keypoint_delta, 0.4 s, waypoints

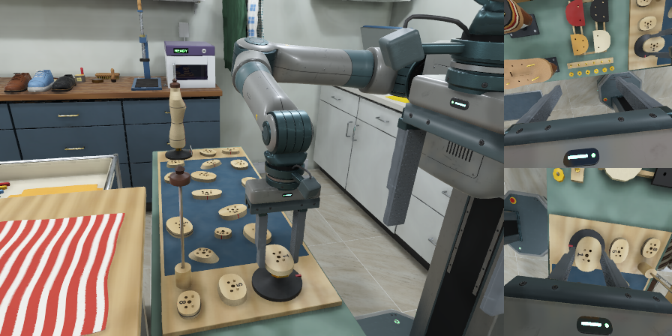R 64 432 552, 0 100 0, -97 0 -25, 57. L 198 212 289, 0 100 0, -27 0 96, 128. Base. Camera 509, 1 40 92, 100 -3 0

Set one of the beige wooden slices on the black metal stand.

R500503499495500500505500502 L500500500 B500500500
